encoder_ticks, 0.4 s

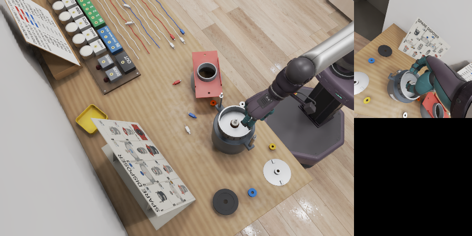R joints -21 17 -21 85 4 43 3, 615 39 270, -1 0 -100, 100 -6 -1, 36, tips 15 21 124, 23 72 125, 6 72 125, -10 40 66, -21 39 59. Torso joints 595. Base. Camera 1023 260 1207, -18 -37 -91, -85 53 -5
1813,2246,1804,3011,2097,2533,2087,36,15,21,124,23,72,125,6,72,125,-10,40,66,-21,39,59,595,0,0,2048

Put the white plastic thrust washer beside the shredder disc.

1982,2313,1876,3048,2250,2433,1845,36,15,21,124,23,72,125,6,72,125,-10,41,66,-22,39,59,595,0,0,2048
